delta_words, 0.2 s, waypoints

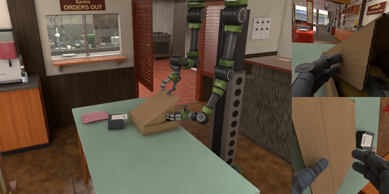R 139 554 1659, -57 79 -24, -72 -62 -31, 39, tips 0 -29 145, 12 27 147, -12 27 146. L 143 685 1496, -100 -1 -6, -6 -3 100, 0, tips 0 10 145, 12 -6 147, -12 -7 146. Base. Camera 805, -1 34 94, 100 2 0

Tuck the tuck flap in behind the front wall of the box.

R right 9 down 14 near 4 tipaway 0 open 1t500500500i500500500m500500500 L right 0 tipaway 0t500490495i500505498m500508497 B500500500
